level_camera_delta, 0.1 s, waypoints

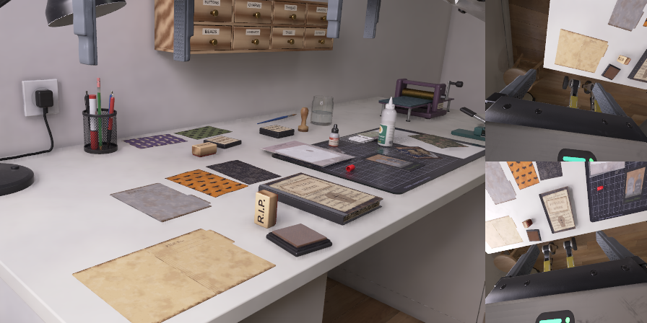R 200 21 917, 0 100 0, 70 0 71, 110. L -112 45 550, 0 100 0, 70 0 71, 110. Camera 343, 1 29 96, 100 -5 0

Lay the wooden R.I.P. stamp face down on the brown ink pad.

L500500500500500500460
